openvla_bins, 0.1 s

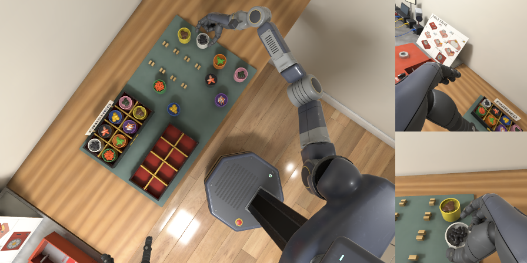R 25 -380 1012, -51 46 73, -64 -76 3, 40, tips 15 9 125, 15 85 126, 7 43 74, -10 40 66, -22 39 60. L -176 298 632, -29 -72 63, 92 -39 -1, 96, tips 15 12 123, 21 -106 124, 4 -106 125, -13 -107 122, -28 -104 102. Camera 1060, 1 -5 -100

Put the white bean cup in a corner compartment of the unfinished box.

127 128 134 128 128 128 96 128 131 128 128 125 128 128 128 128 128 128 128 128 128 128 128 128 128 128 128 128 255 128 128 128 128 128 128 128 128 128 128 128 128 128 128 128
